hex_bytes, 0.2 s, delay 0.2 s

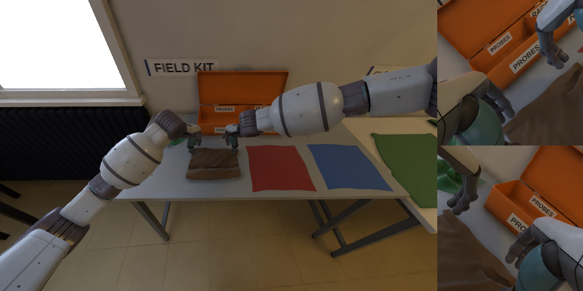R 65 561 552, -1 100 0, -24 0 97, 44, tips 21 26 153, 30 90 155, 6 90 155. L -117 559 546, 0 100 0, -24 0 -97, 44, tips 21 -26 153, 30 -90 154, 6 -90 155. Base. Head 0 45. Camera 1448, 0 71 71, 100 0 0

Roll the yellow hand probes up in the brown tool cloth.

807843836800800800A238008008008008008008008008007FB7B5839800800800A20800800800800800800800800800800800800800800
